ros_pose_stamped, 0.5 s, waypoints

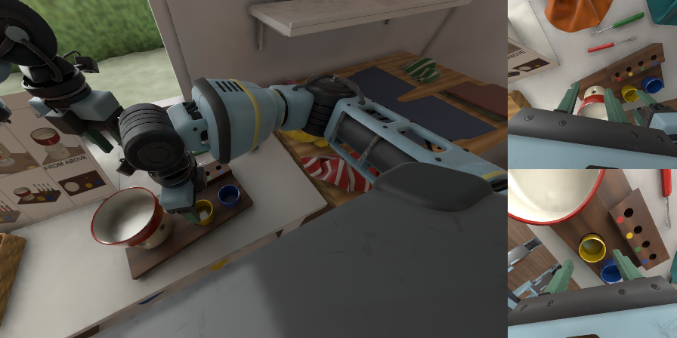R 406 19 100, 0 0 -100, 96 -28 0, 73. L 549 125 199, 0 1 -100, -53 -85 0, 46. Base. Head -26 54. Camera 193 -32 472, 52 -25 -81, -43 -90 0
right_pose: {position: {x: 0.4058, y: 0.0194, z: 0.1003}, orientation: {x: 0.799, y: 0.601, z: -0.001, w: 0.001}}
right_gripper: {position: 0.0731}
left_pose: {position: {x: 0.5494, y: 0.1254, z: 0.1989}, orientation: {x: -0.961, y: 0.276, z: 0.002, w: 0.002}}
left_gripper: {position: 0.0455}
base: {forward: 0.0000, left: 0.0000, turn_left: 0.000}
head: {pan: -0.449, tilt: 0.949}

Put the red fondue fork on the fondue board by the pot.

right_pose: {position: {x: 0.4195, y: 0.0017, z: 0.1403}, orientation: {x: 0.879, y: 0.477, z: 0.008, w: -0.023}}
right_gripper: {position: 0.0691}
left_pose: {position: {x: 0.5494, y: 0.1253, z: 0.1989}, orientation: {x: -0.961, y: 0.276, z: 0.002, w: 0.002}}
base: {forward: 0.0000, left: 0.0001, turn_left: 0.000}
head: {pan: -0.448, tilt: 0.948}
